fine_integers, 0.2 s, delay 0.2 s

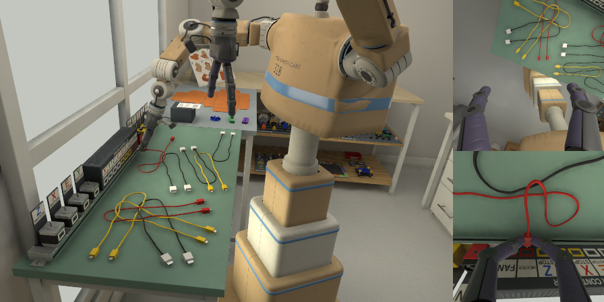R 508 -298 56, 32 -8 -95, 40 92 5, 7, tips 0 -13 145, 0 10 146. L 377 161 363, 0 0 -100, 0 -100 0, 126, tips 0 75 146, 0 -74 147. Base. Camera 642 881 583, -34 -84 -42, -94 35 5
50832,-29769,5569,5858,27479,-229,684,0,-1318,14497,0,1026,14597,37651,16097,36289,-31410,-2,25,12610,0,7455,14602,0,-7401,14657,0,0,0

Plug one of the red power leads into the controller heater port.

52097,-30397,5651,5850,27458,-89,0,0,306,13802,0,-1451,13285,37680,16095,36277,-31402,-2,40,12610,0,7455,14602,0,-7401,14657,20,8,3
